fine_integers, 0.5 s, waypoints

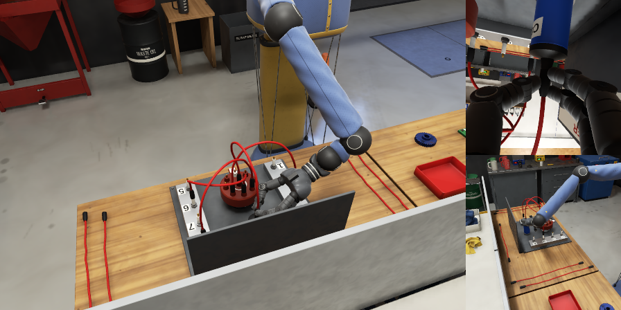R 981 -587 164, 13 -90 -42, 98 18 -7, 6, tips 0 -14 175, 15 15 177, -15 15 178. Base. Camera 1611 -833 1003, -72 19 -67, 29 95 -4
98071,-58699,16372,13287,16701,-9371,643,0,-1403,17547,1517,1522,17706,-1517,1459,17762,0,0,0

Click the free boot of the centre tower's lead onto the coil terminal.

98029,-58691,16605,13273,16708,-9379,1153,0,-1713,17572,1517,1883,17731,-1517,1734,17807,6,-9,-6
